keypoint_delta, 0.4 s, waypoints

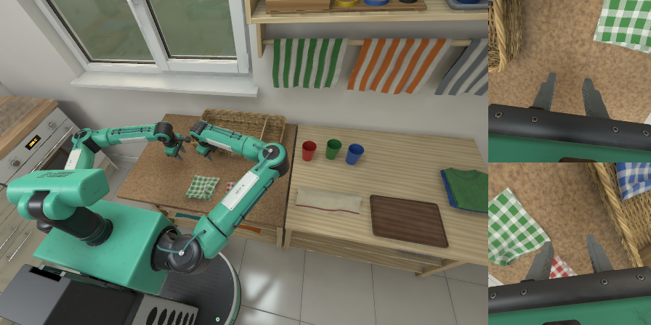R -258 886 711, 3 99 15, 59 -14 79, 47. L -428 894 727, 4 99 14, -27 14 -95, 38. Base. Camera 1038, -9 80 59, 99 11 0

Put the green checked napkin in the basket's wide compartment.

R481521413512499481483503498 L495521417499500491501501499 B500500500
